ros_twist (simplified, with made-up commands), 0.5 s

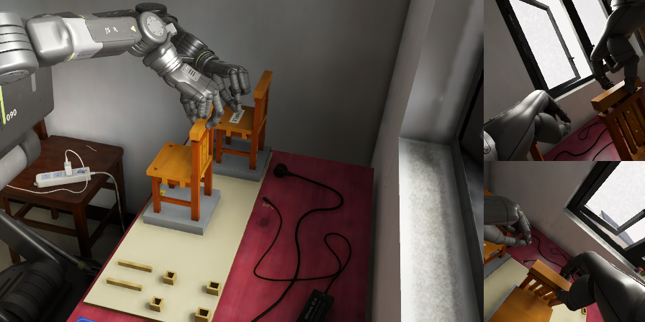R 532 24 287, 6 2 -100, 100 5 6, 16, tips 16 31 124, 23 63 125, 6 62 125, -9 41 57, -20 38 56. L 577 153 263, 49 -48 -73, -73 23 -65, 0, tips 14 -42 123, 18 -52 126, 6 -44 69, -10 -41 61, -22 -40 55. Base. Camera 830 -885 841, -18 80 -57, 97 25 5

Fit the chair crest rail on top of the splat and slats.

right_twist: {linear: {x: 0.000, y: 0.001, z: -0.012}, angular: {x: 0.00, y: 0.00, z: 0.00}}
right_gripper: {position: 0.001}
right_thumb: {thumb_x: 0.000, thumb_y: 0.000, thumb_z: 0.000}
right_index: {index_x: 0.000, index_y: 0.000, index_z: 0.000}
right_middle: {middle_x: 0.000, middle_y: 0.000, middle_z: 0.000}
right_ring: {ring_x: 0.000, ring_y: 0.000, ring_z: 0.000}
right_little: {little_x: 0.000, little_y: 0.000, little_z: 0.000}
left_twist: {linear: {x: 0.000, y: 0.000, z: 0.000}, angular: {x: 0.00, y: 0.00, z: 0.00}}
left_gripper: {position: 0.000}
left_thumb: {thumb_x: 0.000, thumb_y: 0.000, thumb_z: 0.000}
left_index: {index_x: 0.000, index_y: 0.000, index_z: 0.000}
left_middle: {middle_x: 0.000, middle_y: 0.000, middle_z: 0.000}
left_ring: {ring_x: 0.000, ring_y: 0.000, ring_z: 0.000}
left_little: {little_x: 0.000, little_y: 0.000, little_z: 0.000}
cmd_vel: {linear: {x: 0.000, y: 0.000}, angular: {z: 0.000}}
